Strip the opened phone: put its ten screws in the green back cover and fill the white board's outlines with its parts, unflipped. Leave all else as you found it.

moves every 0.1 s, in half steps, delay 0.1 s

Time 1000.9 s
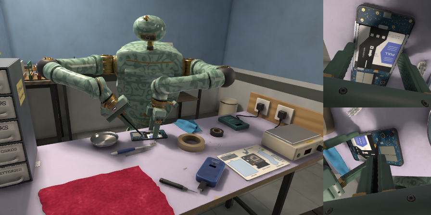C520 R474591438563577511424564488005e377539467 L495603445486599497525501403068e573538464

hold
R504496502
hold
R504494502
hold
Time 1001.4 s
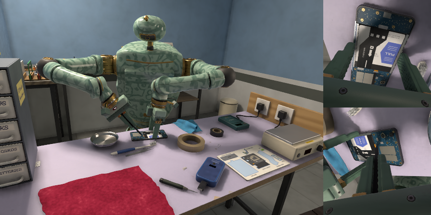C520 R474591438563577511424564488005e378538467 L495603445486599497525501403068e573538464

R507492502
R504494502
hold
hold
R496498498
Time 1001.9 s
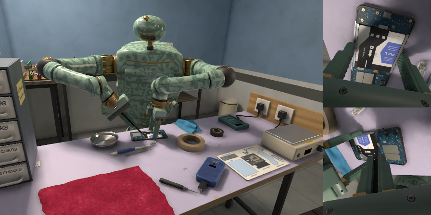C520 R475590438564576511425565488005e378538467 L495603445486599497525501403068e573538464

R492498497
R492500497
R493502498
R496504498
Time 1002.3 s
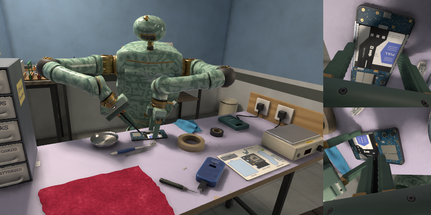C520 R474590438564576511425565488005e377538467 L495603445486599497525501403068e573538464

R497506500
R500506500
R503504500
R504502502
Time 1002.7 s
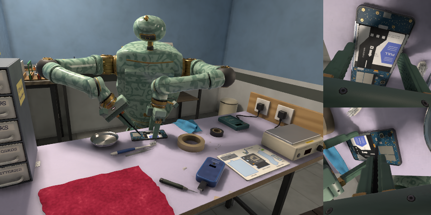C520 R473591437564576511425565488005e377539467 L495603445486599497525501403068e573538464

R504502502
R504502502 L499506501
R504502502
R506502503 L499508501
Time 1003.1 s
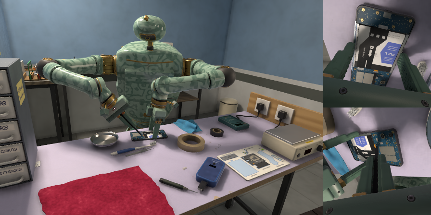C520 R474591437564576511425565488005e377539467 L495603445486599497525501403068e572538464

R506502503
hold
hold
hold
R506500503
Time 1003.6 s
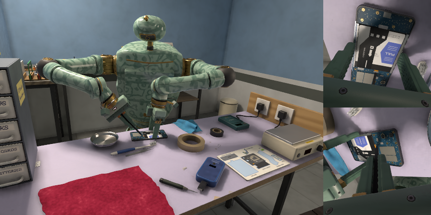C520 R474591438563577511424564488005e377539467 L495603445486599497525501403068e572538464

R506498503 L500506500
R506496503
hold
R506496503
